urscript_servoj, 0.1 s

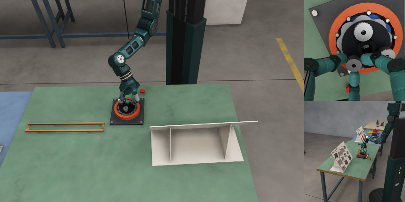R joints -16 16 74 39 -82 101, 453 175 876, 0 -1 -100, 4 -100 1, 27, tips 0 -23 152, 18 10 152, -19 11 152. Torso joints 825. Base. Camera 882 886 1859, -40 -50 -77, -75 66 -4
servoj([-0.2766, 0.2863, 1.2858, 0.6773, -1.4255, 1.7545])
rq_move(208)
set_thumb([0.000, -0.023, 0.152])
set_index([0.018, 0.010, 0.152])
set_middle([-0.019, 0.011, 0.152])
set_torso([0.825])
set_base([0.000, 0.000, 0.0000])

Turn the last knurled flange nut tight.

servoj([-0.2768, 0.4147, 1.0862, 0.6750, -1.6903, 1.3162])
rq_move(198)
set_thumb([0.000, -0.025, 0.153])
set_index([0.021, 0.012, 0.152])
set_middle([-0.021, 0.012, 0.152])
set_base([0.000, 0.000, -0.0004])
